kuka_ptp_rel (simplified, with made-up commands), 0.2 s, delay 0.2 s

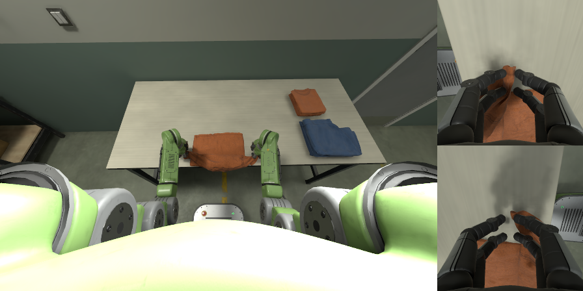R joints 5 -9 17 85 151 99 -35, 475 -231 39, 20 0 -98, -98 1 -20, 13, tips 19 -15 147, 18 14 146, -18 14 146, -18 -14 146. L joints 3 2 -2 96 149 102 -35, 480 216 39, 20 0 -98, 98 -1 20, 13, tips 19 15 146, 18 -14 146, -18 -14 146, -18 14 146. Torso joints 840. Base. Head 0 63. Camera 96 0 867, 45 0 -89, 0 -100 0

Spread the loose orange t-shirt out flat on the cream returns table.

R: GRIP(19.7)
R: SET_thumb({thumb_x 0.0, thumb_y -1.7, thumb_z 0.5})
R: SET_index({index_x 0.0, index_y 0.9, index_z 0.5})
R: SET_middle({middle_x 0.0, middle_y 1.8, middle_z -0.2})
R: SET_ring({ring_x 0.0, ring_y -1.8, ring_z -0.2})
L: PTP_REL {A1 -0.01, A2 0.00, A3 0.03, A4 0.03, A5 -0.04, A6 0.09, A7 -0.03}
L: GRIP(20.0)
L: SET_thumb({thumb_x 0.3, thumb_y 1.1, thumb_z 0.0})
L: SET_index({index_x 0.0, index_y -1.0, index_z -0.1})
L: SET_middle({middle_x 0.0, middle_y -1.5, middle_z -0.7})
